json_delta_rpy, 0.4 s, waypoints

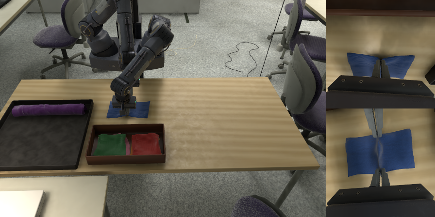R 426 37 35, 30 -1 -96, -5 -100 0, 5. L 540 31 35, -30 1 -95, -5 -100 0, 3. Base. Camera 1502 191 927, -74 2 -67, 2 100 1

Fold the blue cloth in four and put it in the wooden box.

{"right": {"position": {"x": -0.3, "y": -0.4, "z": 9.3}, "rotation": {"roll": -0.1, "pitch": 0.0, "yaw": 0.0}, "grip": 0.06}, "left": {"position": {"x": -0.1, "y": 0.1, "z": 9.3}, "rotation": {"roll": 0.0, "pitch": 0.1, "yaw": 0.0}, "grip": 0.00}, "base": {"forward": 0.0, "left": -0.1, "turn_left": 0.0}}
